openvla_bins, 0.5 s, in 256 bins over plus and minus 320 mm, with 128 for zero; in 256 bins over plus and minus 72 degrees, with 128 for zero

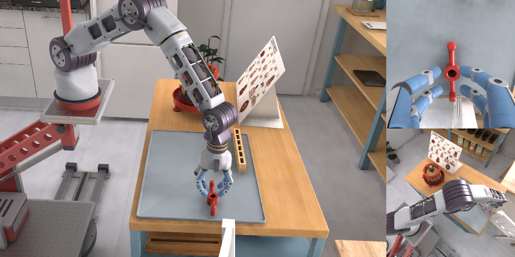R 60 184 1217, -5 85 52, 100 5 3, 30, tips 19 -23 147, 18 23 147, -18 23 146, -18 -22 146. Base. Camera 859, 5 -85 -53

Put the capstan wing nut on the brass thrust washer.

128 136 133 128 128 128 50 128 129 128 128 127 128 128 127 128 128 129 128 128 128 128
